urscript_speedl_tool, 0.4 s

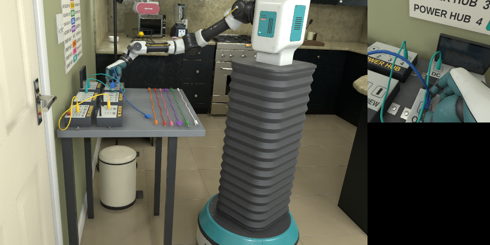R -344 426 1690, 7 88 -47, -99 -1 -15, 5, tips 16 34 124, 16 63 125, 6 45 63, -10 43 56, -22 42 51. Base. Camera 1338, 2 34 94, 100 -6 0

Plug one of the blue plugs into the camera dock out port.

speedl(in_tool([0.006, 0.004, -0.008, 0.00, 0.00, 0.00]), a=5)
rq_move(255)
set_thumb([0.000, 0.000, 0.000])
set_index([0.000, 0.000, 0.000])
set_middle([0.000, 0.000, 0.000])
set_ring([0.000, 0.000, 0.000])
set_little([0.000, 0.000, 0.000])
set_base([0.000, 0.000, 0.000])
